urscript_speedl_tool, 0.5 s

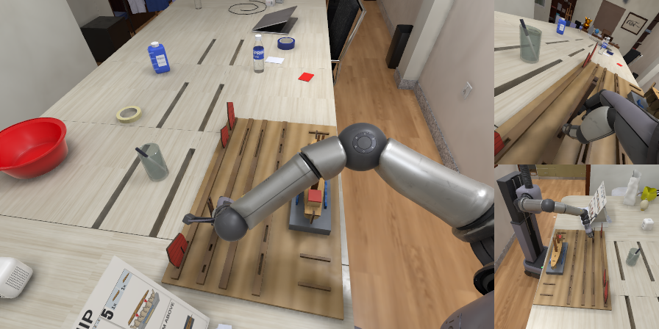R -120 630 395, -41 91 8, 21 0 98, 6, tips 13 25 104, 13 51 105, 6 36 60, -8 34 53. Base. Camera 711, -4 73 69, 100 5 0

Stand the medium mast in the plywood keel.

speedl(in_tool([0.040, 0.009, -0.101, 0.08, 0.01, -0.16]), a=5)
rq_move(255)
set_thumb([0.000, 0.000, 0.000])
set_index([0.000, 0.000, 0.000])
set_middle([0.000, 0.000, -0.008])
set_ring([0.000, 0.000, -0.005])
set_base([0.000, 0.000, 0.000])
